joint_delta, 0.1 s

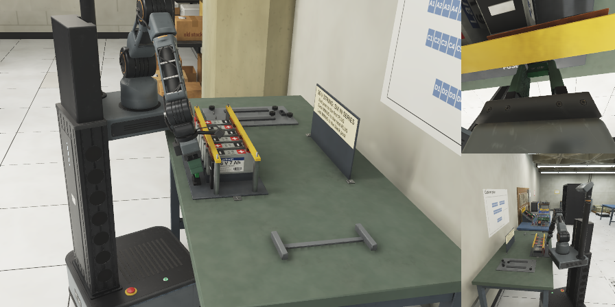R joints 96 39 106 27 34 -99, 56 -462 63, 24 -9 -97, -35 -94 0, 35. Torso joints 579. Base. Camera -577 -1650 739, 49 76 -42, 85 -52 4

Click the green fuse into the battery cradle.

R500512498507492492465 B500500500
